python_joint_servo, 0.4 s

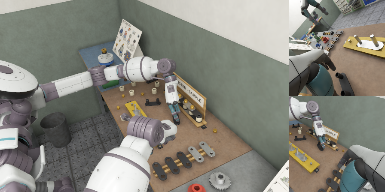R joints 148 83 -93 120 -82 65 -150, 635 -334 1024, -6 25 -97, 97 26 0, 54, tips 22 7 153, 21 108 155, 9 54 93. L joints 118 19 -69 70 106 -78 -70, 855 -74 904, 19 -9 -98, 40 92 -1, 62, tips 21 -2 153, 21 -114 155, 9 -54 93. Torso joints 276. Base. Camera 391 -887 1693, 28 77 -58, 91 -41 -10
right.servo_j([2.584, 1.442, -1.627, 2.101, -1.427, 1.130, -2.625])
right.gripper.move(0.054)
right.move_thumb(0.022, 0.007, 0.153)
right.move_index(0.021, 0.108, 0.155)
right.move_middle(0.009, 0.054, 0.093)
left.servo_j([2.060, 0.335, -1.210, 1.214, 1.847, -1.364, -1.215])
left.gripper.move(0.062)
left.move_thumb(0.021, -0.002, 0.153)
left.move_index(0.021, -0.114, 0.155)
left.move_middle(0.009, -0.054, 0.093)
torso.move(0.276)
base.move(0.000, 0.000, 0.000)

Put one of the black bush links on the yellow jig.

right.gripper.move(0.053)
right.move_middle(0.009, 0.055, 0.093)
left.servo_j([2.029, 0.337, -1.208, 1.218, 1.832, -1.346, -1.230])
left.move_thumb(0.021, -0.001, 0.153)
left.move_index(0.021, -0.113, 0.155)
